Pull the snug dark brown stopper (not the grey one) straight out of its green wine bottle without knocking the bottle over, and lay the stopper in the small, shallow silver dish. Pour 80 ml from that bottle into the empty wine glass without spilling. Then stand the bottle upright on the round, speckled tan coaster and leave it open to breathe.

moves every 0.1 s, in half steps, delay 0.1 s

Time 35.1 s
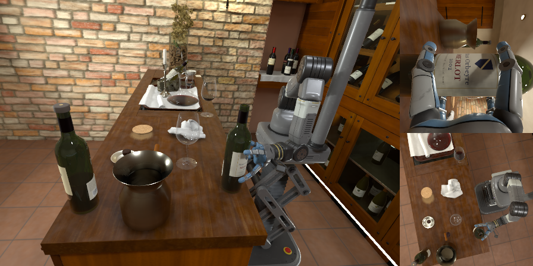C527 R537595390404500471480429568126t500427623i573500623m500573623r427500623e597529424

R486498498
hold
hold
hold
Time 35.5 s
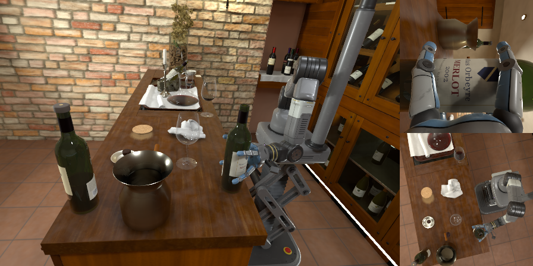C527 R533595389404500471479429568126t500427623i573500623m500573623r427500623e594530424

hold
Rt500505500i494500500m500494500r506500500
Rt500512500i488500500m500488500r512500500
Ri489500500r511500500
Rt500509499i493500500m500490499r510500499
Rt500501500i505500500m500490500r510500500
Rt500492500i506500500m500489500r511500500
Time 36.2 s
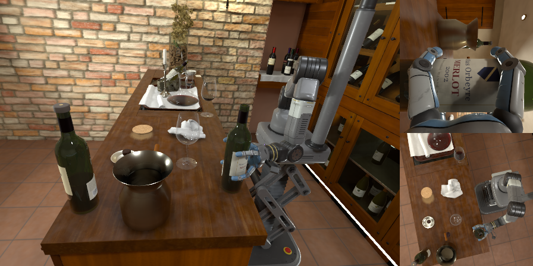C527 R533595389404500471479429568107t500439623i561500623m500560624r441500624e594530424

Rm500489500r512500500
Rm500489500r499500500
Rt500513501i488500502m500493500r507500500
Rt500532500i461500501m500473495r530500494
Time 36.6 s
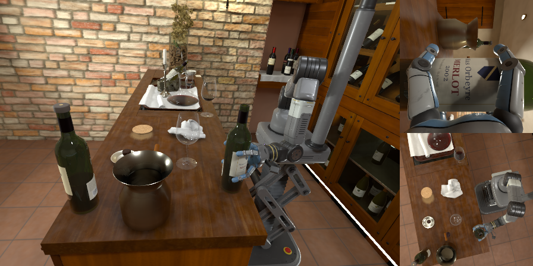C527 R533595389404500471479430568104t500431623i568500623m500549623r450500623e594530424

Rt500546495i441499491m500453483r551499481
Rt500544493i441499487m500447477r554499476
Rt500539493i447499488m500446475r554499475
R503496504502500500500t500537494i450499489m500448477r552500477
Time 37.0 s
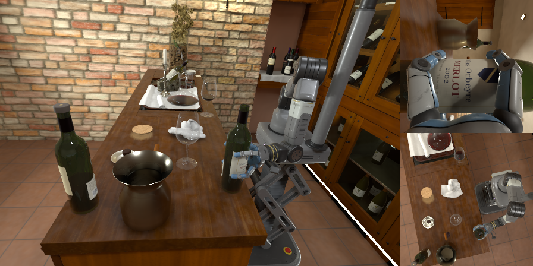C527 R533595389404499471480430568088t500445623i553500623m500547623r453500623e594530424

hold
hold
Ri451500491m498448478r552500478
R503494504m498448478
